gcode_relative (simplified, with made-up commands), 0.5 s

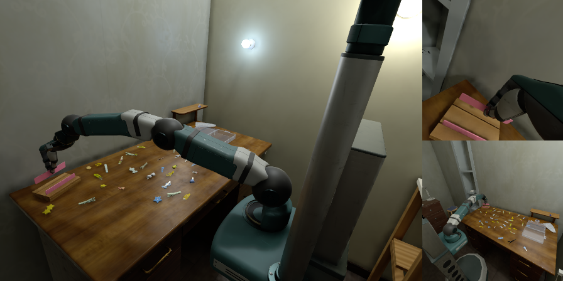R 830 249 833, 3 12 -99, 99 14 5, 0, tips 15 39 125, 17 52 126, 5 41 65. Base. Camera -67 573 1342, 47 -79 -41, -84 -54 8

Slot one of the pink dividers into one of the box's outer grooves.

G91 G1 X-0.8 Y-57.7 Z-0.1 A-0.2 B0.2 C-4.2 S0.0
